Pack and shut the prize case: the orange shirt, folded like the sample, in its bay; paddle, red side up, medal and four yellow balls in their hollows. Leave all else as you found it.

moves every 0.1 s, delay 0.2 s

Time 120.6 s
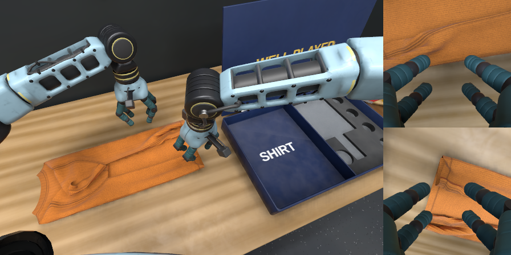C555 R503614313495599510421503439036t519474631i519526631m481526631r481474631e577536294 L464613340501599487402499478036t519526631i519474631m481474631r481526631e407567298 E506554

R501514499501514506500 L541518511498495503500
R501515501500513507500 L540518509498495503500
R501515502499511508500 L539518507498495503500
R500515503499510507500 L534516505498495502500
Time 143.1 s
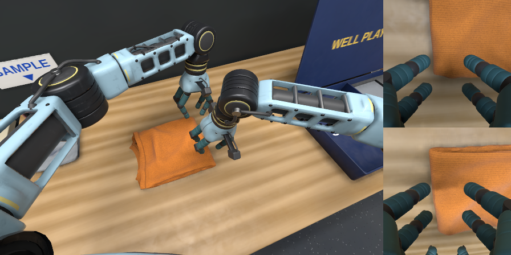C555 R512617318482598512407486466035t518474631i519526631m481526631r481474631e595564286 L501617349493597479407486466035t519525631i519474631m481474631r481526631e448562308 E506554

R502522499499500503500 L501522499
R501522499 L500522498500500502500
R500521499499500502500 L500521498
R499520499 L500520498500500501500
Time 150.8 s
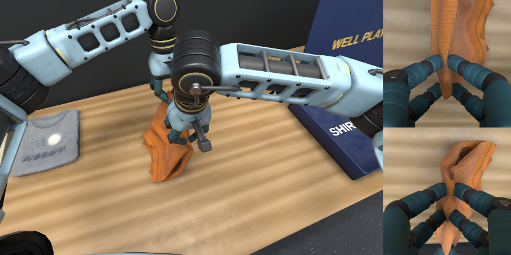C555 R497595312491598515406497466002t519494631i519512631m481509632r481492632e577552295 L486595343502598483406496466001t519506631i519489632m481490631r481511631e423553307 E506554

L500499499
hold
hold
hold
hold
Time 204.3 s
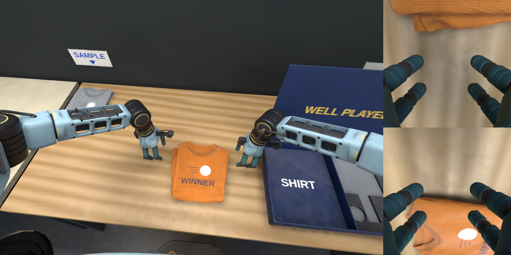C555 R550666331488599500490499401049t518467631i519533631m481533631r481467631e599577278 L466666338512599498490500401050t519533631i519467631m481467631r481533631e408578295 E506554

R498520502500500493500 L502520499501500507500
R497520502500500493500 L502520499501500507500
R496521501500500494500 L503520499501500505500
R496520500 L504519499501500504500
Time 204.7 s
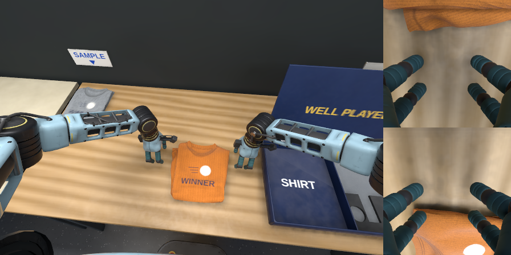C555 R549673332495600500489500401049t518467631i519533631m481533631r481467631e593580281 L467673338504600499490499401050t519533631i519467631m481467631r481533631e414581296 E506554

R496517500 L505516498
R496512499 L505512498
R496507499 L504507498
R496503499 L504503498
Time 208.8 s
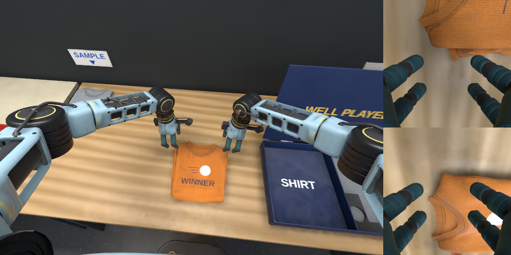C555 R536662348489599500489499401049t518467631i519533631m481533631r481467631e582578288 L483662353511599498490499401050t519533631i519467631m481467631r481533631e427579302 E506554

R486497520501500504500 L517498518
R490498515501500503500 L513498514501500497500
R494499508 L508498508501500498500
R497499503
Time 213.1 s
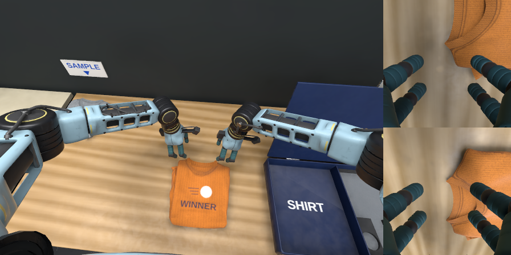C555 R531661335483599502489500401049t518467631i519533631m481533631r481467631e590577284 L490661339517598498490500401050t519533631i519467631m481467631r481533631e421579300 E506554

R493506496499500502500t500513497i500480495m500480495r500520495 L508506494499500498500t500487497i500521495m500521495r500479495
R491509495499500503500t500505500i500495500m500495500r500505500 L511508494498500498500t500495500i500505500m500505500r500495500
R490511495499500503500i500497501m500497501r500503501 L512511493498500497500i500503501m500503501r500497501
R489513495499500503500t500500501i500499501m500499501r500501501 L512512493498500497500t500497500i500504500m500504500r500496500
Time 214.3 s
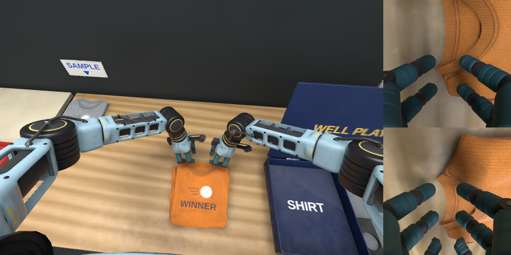C555 R524672332474597498490495401023t518479630i519519630m481519630r481481630e585584283 L497671335524597492489495401025t519521631i519480631m481480630r481520631e427586298 E506554

R500512498 L500513498
R500509498 L500511498
R500508499 L500508499
R500507498 L499507499
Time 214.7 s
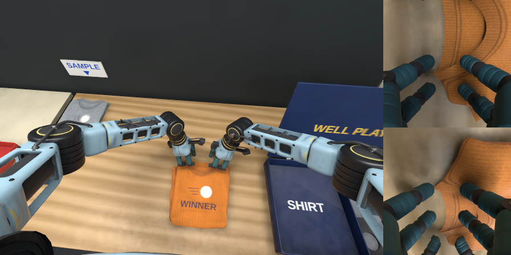C555 R524677332474596497490495401026t518479631i519521631m481521631r481479631e583586283 L497677335525596492489494401026t519521631i519479631m481478631r481521631e429588297 E506554

R500505499 L500505499
R500504499 L500504499
hold
R500501499
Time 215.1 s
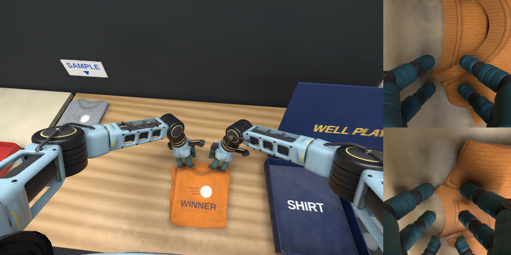C555 R524679332474597497490495401026t518479631i519521631m481521631r481479631e582588282 L497679335525596492489494401026t519521631i519479631m481478631r481521631e431590296 E506554

R500501499 Lr500501501
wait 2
R500500498t500504500i500496500m500496500r500504500 L499501497t500495500i500506500m500505500r500495500
R500500497499500500500 L499501496499500500500
R500500496m500496500r500504500 L499502495t500495500i500506500m500505500r500495500
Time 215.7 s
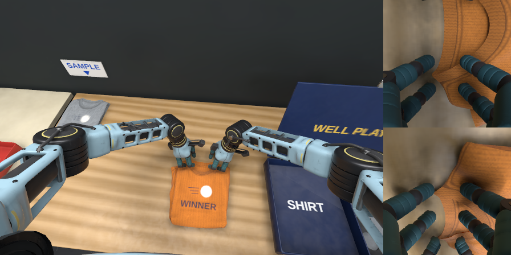C554 R524679332474597498490495401026t518479631i519522631m481521631r481479631e581588283 L497679335525596492489495401026t519521631i519479631m481479631r481521631e431590297 E506554

R500500495498500501500t500504500i500496500m500496500r500504500 L499501495498500500500t500495500i500506500m500505500r500495500
R499500495498500501500i500496500m500496500r500504500 L499501495498500500500t500495500i500506500m500505500r500495500
R499500495t500504500m500496500r500504500 L499501495498500500500t500495500i500506500m500505500r500495500
R500500495498500500500t500504500i500497500m500496500r500504500 L500501495498500500500t500495500i500506500m500505500r500495500
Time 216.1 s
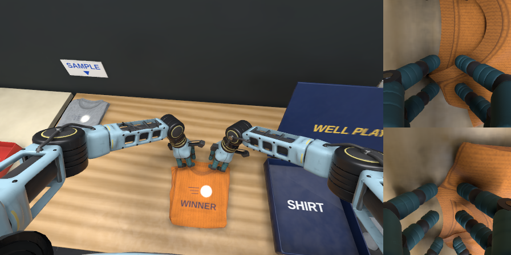C554 R524679331474596497490494401018t518483631i519518631m481517631r481483631e582588283 L497679334525596491489494401013t519515631i519485631m481483631r481517631e431590297 E506554

R500500495498500500500i500497500m500496500r500504500 L500501495498500500500t500495500i500506500m500505500r500495500
R500500495498500500500t500504500i500497500m500496500r500504500 L500501494498500500500t500495500i500506500m500505500r500495500
R499500496498500500500t500504501i500497501m500496500r500504500 L499501495498500500500t500495500i500506500m500505500r500495500
Ri500497501m500496500r500504500 L499501496t500494500i500506499m500505500r500495500
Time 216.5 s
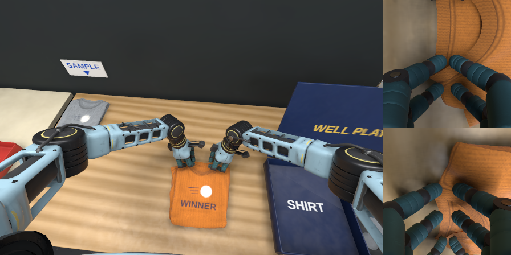C554 R524679330473596494490491401008t518488630i519513630m481512631r481488631e582588282 L497679333525596489489491401000t519508631i519493632m481490631r481511631e431590296 E506554

Rt500504500i500497501m500496500r500504500 Lt500493499i500506499m500505500r500495500
R500501498t500505500i500496500m500496500r500504500 Lm500506500r500495500
Rt500506500i500495500m500496500r500504500 Lm500506500r500494500
Rt500505500i500495500m500495500r500505500 L500502498m500507499r500493499
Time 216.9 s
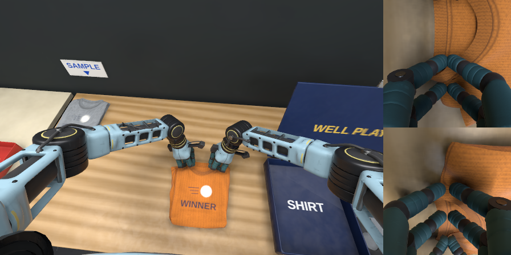C554 R524679329474596493490490401001t518492631i519509631m481507631r481492631e581588282 L497679332525596488489490401000t519505633i519493633m481493632r481507632e431590296 E506554

Rt500506500i500494500m500494500r500506500 Lt500493497i500512495m500508496r500493497
Rt500505499i500493499m500493499r500507499 Lt500483491i500526486m500522487r500479488
Ri500492499 Lt500474484i500538473m500535475r500466476
Rt500515492i500479489m500479489r500521489 Lt500468477i500545460m500541464r500459465
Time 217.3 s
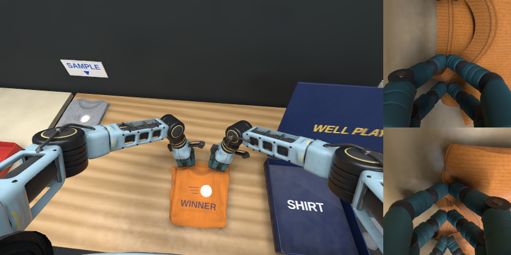C554 R524679329474596493490490401000t518495633i519508633m481506633r481494633e582588283 L497679332524596487489490401000t519505633i519494634m481494632r481506632e431590297 E506554

Rt500525484i500465475m500465475r500535475
Rt500532477i500456462m500457462r500543462
Ri500457463 Lm500540465
Rt501530478
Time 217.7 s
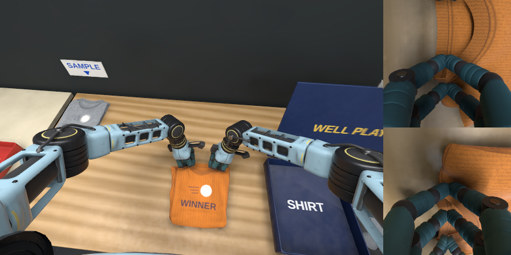C554 R524679329474596493490489401000t518497632i519507632m481505633r481495633e582588283 L497679332525596487490490401000t519503631i519494633m481496631r481505631e431590297 E506554

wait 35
R499501500 L499501499
R498501500 L498501499
R497501500 L496501499
R495501499 L495501499
R494501499 L494501499
R493501499 L494501499
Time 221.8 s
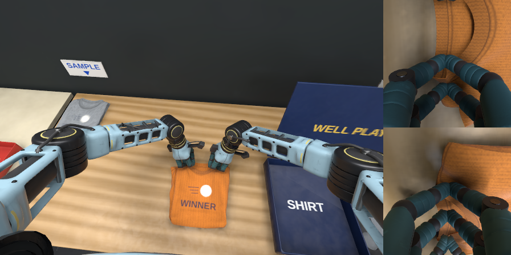C554 R523679329474596492490489401000t519498631i519507632m481504632r481495632e581588283 L496679332525596487490490401000t519503631i519494633m481496632r481505631e430590296 E506554

R493501499 L493501499
R494501499 L493501499
R494501499 L493501499
R494501499 L494501499
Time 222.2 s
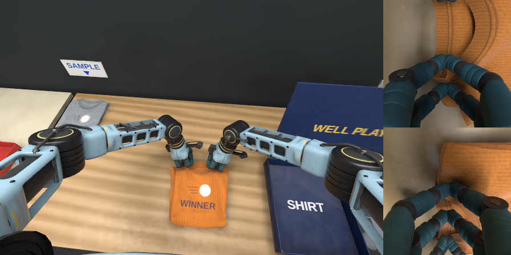C554 R521679329474596493490489401000t519498631i519507632m481504632r481495632e580588283 L495679332525596487489490401000t519503631i519494633m481496632r481505631e429590296 E506554

R494501499 L494501499
R494501499 L493501499
R495501499 L494501499
R496501499 L495501499
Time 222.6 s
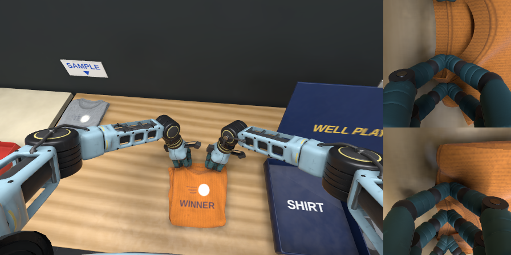C554 R520679329474596493490489401000t519498631i519507632m481504632r481495632e579589283 L493679332525596487489490401000t519503631i519494633m481496632r481505631e427590296 E506554

R497501499
hold
hold
hold
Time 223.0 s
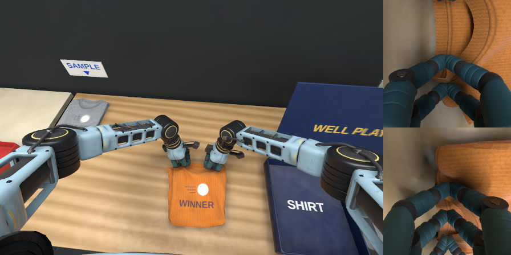C554 R519679329474596493490489401000t519498631i519507632m481504632r481495632e578589284 L492679332525596487489490401000t519503631i519494633m481496632r481505631e426590296 E506554

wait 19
R499500499 L499500499i500544462e501497502
R499498499t500521485i500465473m500466473r500534473 L499498499t500479485i500537471m500532475r500468475
R500496499t500495498i500494493m500495493r500505493 L499496499t500505498i500508492m500503495r500497495
R500493499t500469501i500528499m500530499r500470499 L499493499t500531501i500472498m500470500r500530500
R501490499t500465501i500537500m500537500r500463500 L499490499t500535501i500464499m500462500r500538500
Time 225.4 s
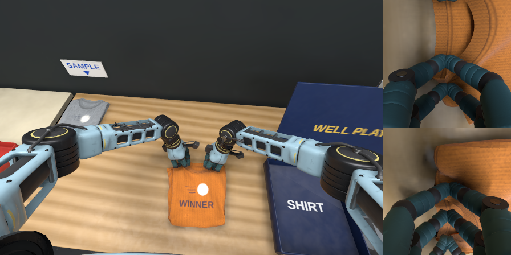C555 R519679329474596492490489401000t519496631i519506631m481505632r481495632e578588283 L492679332525596487489490401000t519505631i519495632m481495631r481505631e426589296 E506554

R501488499t500469500m500534501r500466501 L499488499500500501500t500531500i500465501
R501488499500500499500 L499488499
R501489499t500493499m500508499r500492499 L500489500t500506499i500491499
R501490499 L500490499r500503500
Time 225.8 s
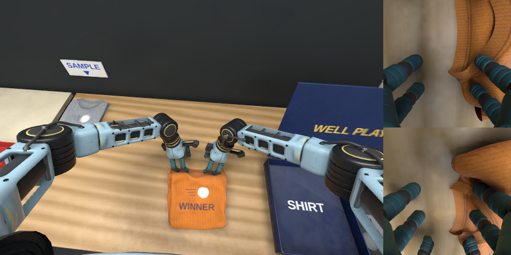C555 R519676329474596493490490401061t519461632i519538632m481538632r481462632e580587283 L492676332524596487490490401061t519540632i519463632m481462632r481538631e425588296 E506554

R502491499 L499491499500500501500
R502492499 L499492499
R502494498499500499500 L499494498
R502495495 L499495496499500502500
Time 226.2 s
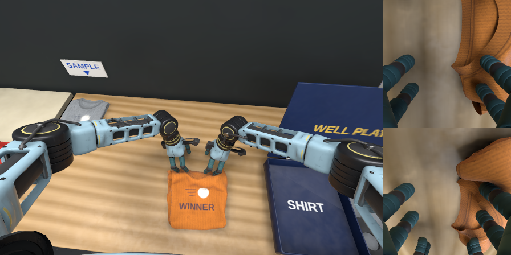C555 R520673329474596493489490401069t519457631i519543631m481543631r481457631e582586284 L492673332524596487490490401070t519543631i519457631m481457631r481543631e424587297 E506554

R502496491498500498500 L498496492
R503497488498500498500 L497496489498501502500
R503497487498500498500 L497497487498501502500
R502498489498499498500 L498498489498500502500
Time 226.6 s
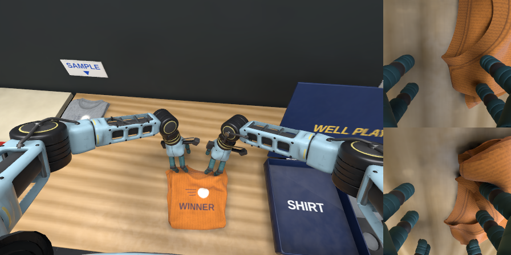C555 R520672327476597492489489401069t519457631i519543631m481543631r481457631e583585284 L491672330522597487490489401070t519543631i519457631m481457631r481543631e423586297 E506554

R501499492498499499500 L499499492498500502500
R501501495498500499500 L499502495
R500504497 L500504497
R500506498 L500507498
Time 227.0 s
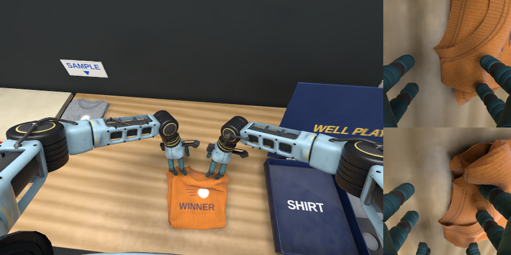C554 R521671324478597489490486401069t519457631i519543631m481543631r481457631e584584284 L490671328520597484490486401070t519543631i519457631m481457631r481543631e422585297 E506554

R500509499 L500508499
R500509499 L500509499
R500509499 L500509499
R500508499 L500508499500500500500
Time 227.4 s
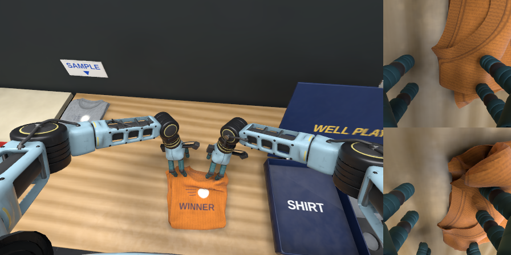C555 R521673324478597488489486402069t519457631i519543631m481543631r481457631e583585283 L490673327519597484490486402070t519543631i519457631m481457631r481543631e423586297 E506554

R500507499500500500500 L500506499
R500507499 L500506499
R500507498 L500507499
R500506499 L500506499
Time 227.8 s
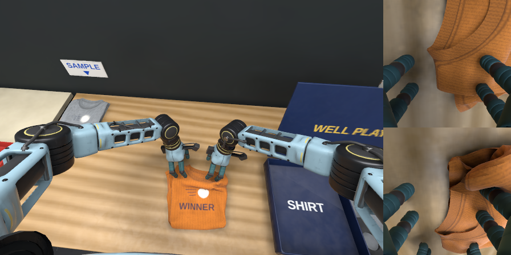C555 R521676324478597488489485402069t519457631i519543631m481543631r481457631e581587283 L490676327519597484490485402070t519543631i519457631m481457631r481543631e424588296 E506554

R500505499 L500505499
R500503499 L500503499
L500502499
R500501499500500500500
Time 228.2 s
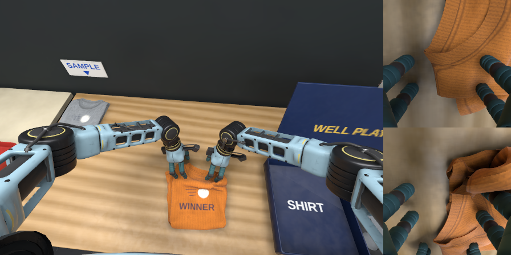C555 R521678324478597488489485402070t519457631i519543631m481543631r481457631e580588283 L490678327519597484490485402070t519543631i519457631m481457631r481543631e425589296 E506554

Ri500500499
hold
hold
hold
Lm500499500
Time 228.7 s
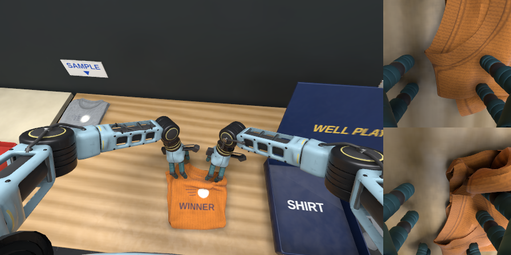C554 R521678324478597488489485402070t519457631i519543631m481543631r481457631e580588283 L490678328519597484490486402070t519543631i519457631m481457631r481543631e426589296 E506554

Ri500500501 Lr500499500
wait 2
R501500501
R501500503
R501500506
R501500509t500499501
R501499510
R501498509
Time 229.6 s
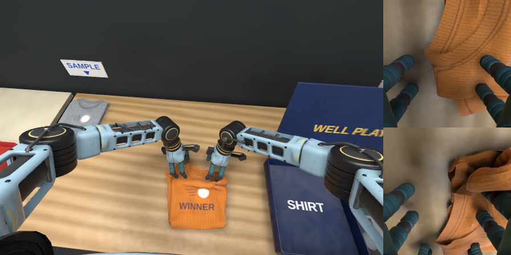C554 R521678325478597488489485402070t519457631i519543631m481543631r481457631e580588284 L490678328519597484490486402070t519543631i519457631m481457631r481543631e426589296 E506554

R501495507t500498500 Lm500498501
R501490505
R500486503
R500484502t500501500
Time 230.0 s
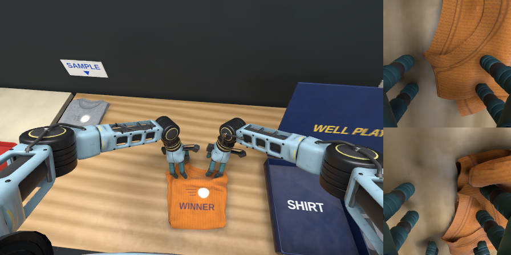C554 R522678328478597488489485402070t519457632i519543631m481543631r481457631e578588284 L490678327519597484490486402070t519543631i519457631m481457631r481543631e426589296 E506554

R500484501 Lm500498500
R501484500
R501485499
R501485498
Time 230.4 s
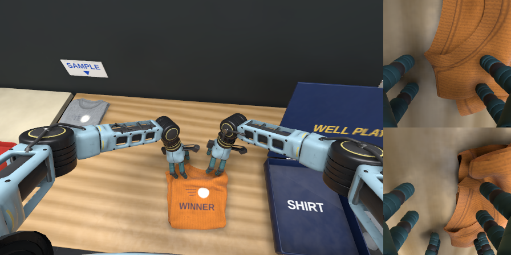C554 R522673330478597488489485402070t519457632i519543631m481543631r481457631e579586285 L490678328519597484490486402070t519543631i519457631m481457632r481543631e425589296 E506554

R501485498
R501485497
R501486496
R501488496 Lm500497499r500500501
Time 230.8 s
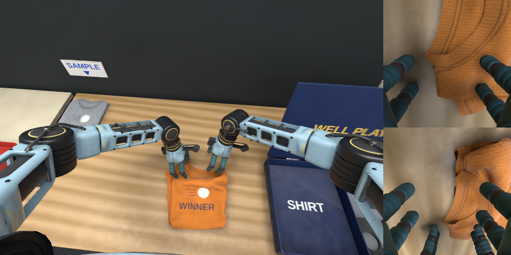C554 R522669329478597488489486402070t519457632i519543631m481543631r481457631e582583285 L490678327519597484490486402070t519543631i519457631m481457631r481543631e425589296 E506554

R501490496
R501492497
Lr500500499
Lm500498500r500500499
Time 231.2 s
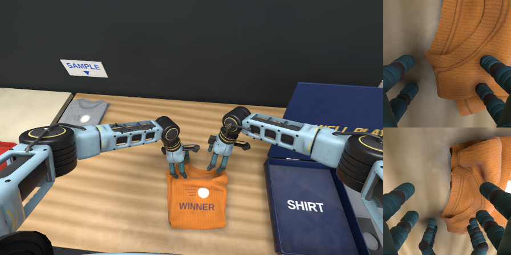C554 R522665328478597488489486402070t519457632i519543631m481543631r481457631e584582285 L490678327519597484490486402070t519543631i519457631m481457631r481543632e425589296 E506554

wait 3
Lm500499501
R500500499
hold
hold
R500500499500499500500 L500499499
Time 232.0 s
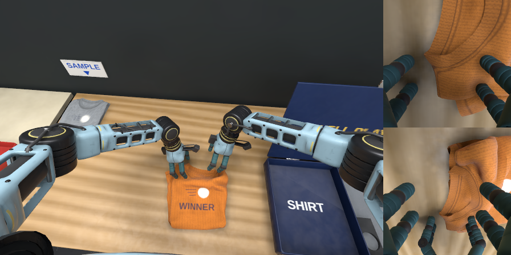C554 R522664328478597488489485402070t519457632i519543631m481543631r481457631e585581285 L490678327519597484490486402070t519543631i519457631m481456631r481543631e425589296 E506554

R501500497 L500496499
R502501495500498500500 L500493499r500499501
R503501493500497499500 L499489499m500501500
R503502491500496499500 L499487499
R503503491500496499500 L500487499
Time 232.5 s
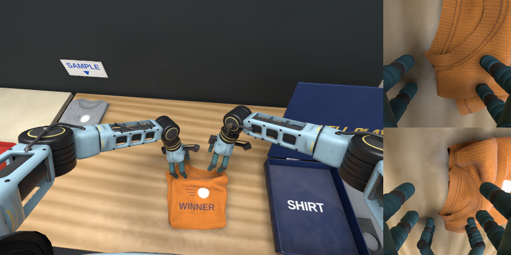C555 R523664327478597487491485402070t519457632i519543631m481543631r481457631e586581284 L490677327519597484490486402070t519543631i519457631m481456631r481543631e424588296 E506554

R503505491499495499500 L500490499499499500500r500500499
R503506493499495499500 L500492498499498501500
R502506494499495499500 L500495498499497501500e500495503
R501506496500496500500 L500496497500496501500r500501500
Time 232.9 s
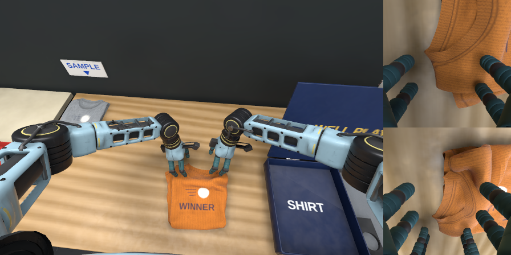C554 R524665325480597486495485401070t519457632i519543631m481543631r481457631e586582284 L490673327519597484490485402070t519543631i519457631m481457631r481542631e423587296 E506554

R500507497 L499497496500495501500
R500508499 L499497495500495501500
R500510499 L499498495499495501500
R500511499 L499498495499495500500
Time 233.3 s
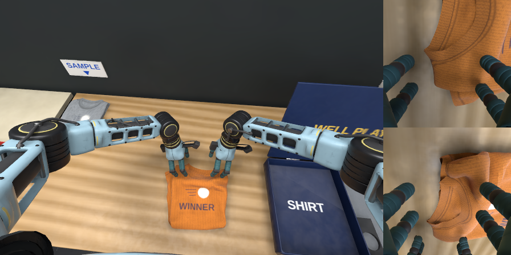C555 R524668324481597485500484401070t519457632i519543631m481543631r481457631e585583284 L490672327519597484495485401070t519543631i519457631m481457631r481543631e422585297 E506554

R500513499 L499501496
R500513499501500500500 L500504495501498500500
R500513500 L500508495
R500512500 L500510495
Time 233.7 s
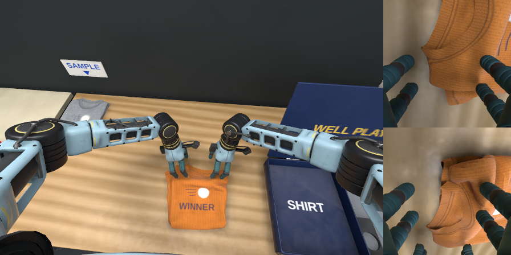C555 R524671324481597485500484401070t519457632i519543631m481543631r481457631e584584284 L490672325520597484500484401070t519543631i519457631m481457631r481543631e421586296 E506554

R500511500 L500510496
R500509500 L500509497
R501508500 L500508497
R500507499 L500508498
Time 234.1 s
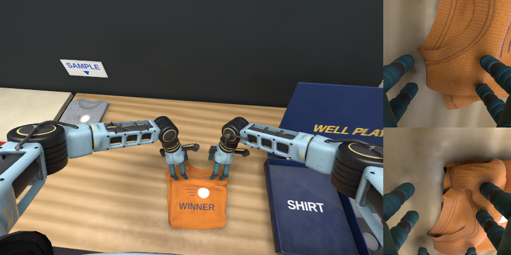C555 R524675324481597485500485401070t519457632i519543631m481543631r481457631e582586284 L490675324519597485500485401070t519543631i519457631m481457631r481543631e421587296 E506554

R500506499 L500506499
R500505499 L500505499
R500504499 L500503499
L500502499
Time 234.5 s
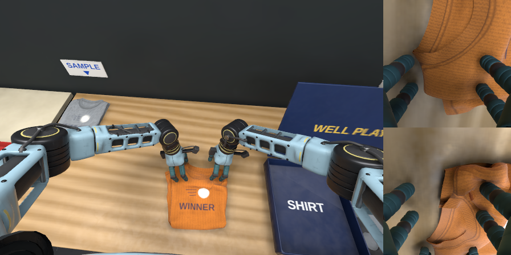C555 R524678324481597485500485401070t519457632i519543631m481543631r481457631e580587283 L490678324519597485500485401070t519543631i519457631m481457631r481543631e423588295 E506554

hold
hold
Rt500500499
hold
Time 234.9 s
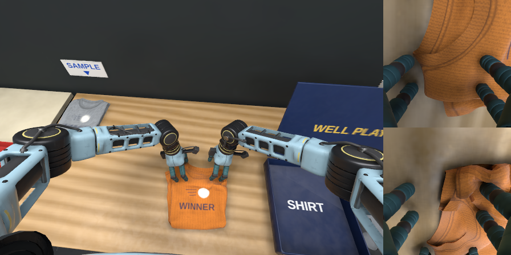C554 R524678325481597486500485401070t519457632i519543631m481543631r481457631e580587284 L490678325519597486500485401070t519543631i519457631m481457631r481543631e423588296 E506554

hold
Rt500499500
Ri500500499
R501501498t500506501i500495500m500495500r500505500 L500501498t500495500i500505500m500505500r500495500
R501501497 L500501497
R501501495i500495500r500505500 L500501495t500495500i500505500r500495500
R501501494t500505500i500495500m500495500r500505500 L500501494499500500500t500495500i500505500m500505500r500495500
R500501494499500500500t500505500i500495500m500495500r500505500 L500501493t500495500i500505500m500505500r500495500
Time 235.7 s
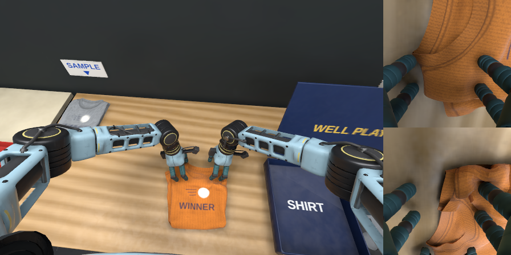C554 R524679325481597486500486401064t519460631i519541631m481540631r481460631e580587283 L490678324519597486500486401063t519540631i519460631m481458631r481541631e423588295 E506554

R500501494498500500500t500505500i500495500m500495500r500505500 L500501494498500500500t500495500i500505500m500505500r500495500
R500501494t500505500i500495500m500495500r500505500 L500501494t500495500i500505500m500505500r500495500
R500501494498500500500t500505500i500495500m500495500r500505500 L500501494497500500500t500495500i500505500m500505500r500495500
R500501494498500500500t500505500i500495500m500495500r500505500 L500501494t500495500i500505500m500505500r500495500
